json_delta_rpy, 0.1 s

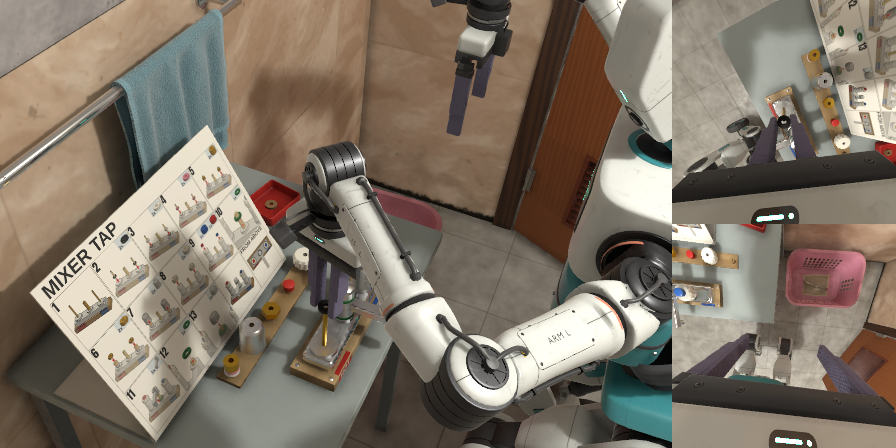R 389 -86 269, 0 0 -100, 0 -100 0, 128. L 444 353 156, 1 0 -100, 97 -23 1, 24. Camera 167 950 942, 30 -66 -69, -89 -45 4

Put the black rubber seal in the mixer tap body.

{"left": {"position": {"x": -0.2, "y": -0.2, "z": -0.6}, "grip": 0.00}}
